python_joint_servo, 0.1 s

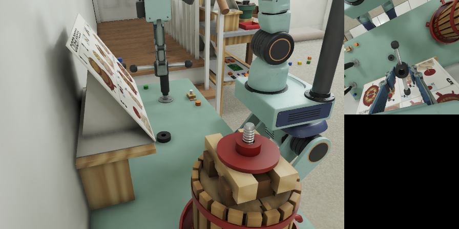R joints 4 4 16 102 -2 74 21, 424 81 1078, 0 -1 -100, 14 99 -1, 39. Torso joints 287. Base. Camera 555 767 1317, -19 -85 -50, -97 25 -5
arm.servo_j([0.063, 0.064, 0.286, 1.781, -0.029, 1.300, 0.368])
arm.gripper.move(0.039)
torso.move(0.287)
base.move(0.000, 0.000, 0.000)

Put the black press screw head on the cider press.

arm.servo_j([-0.023, 0.077, 0.360, 1.732, -0.027, 1.331, 0.333])
arm.gripper.move(0.000)
